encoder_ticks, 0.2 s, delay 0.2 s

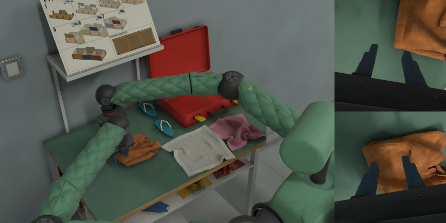R joints 103 -5 -103 57 -74 90 58, 887 237 878, -1 -10 -99, 3 -99 10, 41. L joints 104 61 -98 116 87 -77 57, 746 294 881, 27 -9 -96, 1 -100 9, 43. Torso joints 463. Camera -407 791 1978, 69 -43 -58, -55 -83 -3
3219,1990,872,2692,1205,3072,2707,41,3231,2737,928,3367,3038,1172,2699,43,463

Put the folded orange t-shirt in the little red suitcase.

3208,1913,852,2593,1197,3108,2697,41,3209,2722,926,3351,3027,1238,2714,43,463
